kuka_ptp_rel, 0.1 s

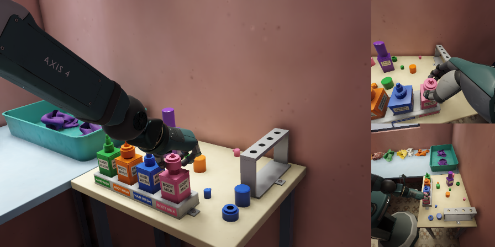R joints -5 -6 138 0 47, 510 78 921, 28 47 -84, 86 -51 0, 30, tips 14 23 124, 24 68 125, 6 69 125. Torso joints 469. Base. Camera 7 -395 1269, 71 61 -35, 63 -78 -7

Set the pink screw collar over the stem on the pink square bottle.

PTP_REL {A1 0.09, A2 -0.02, A3 -0.10, A4 0.12, A5 -0.06}
GRIP(14.9)
